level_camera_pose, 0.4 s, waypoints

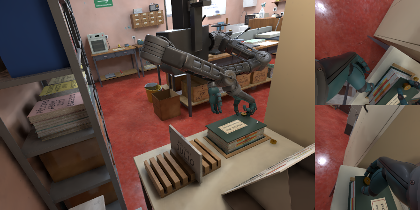R 379 483 760, -1 100 -1, 99 1 -11, 33, tips 15 23 124, 24 71 125, 6 70 125, -10 40 66. L 304 509 879, -4 24 -97, -1 -97 -24, 41, tips 15 -19 124, 21 -74 125, 4 -75 125, -13 -75 121. Base. Camera 569, -6 45 89, 99 12 0
R595621440499600499599501489033t500500500i500500500m500500500r500500500 L576627470496524403499403476041t500500500i500500500m500500500r500500500 B500500500

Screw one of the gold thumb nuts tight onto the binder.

R595621440500600500594500535033t499500500r500500499 L576627470496525403499403475041t500501500m500499500
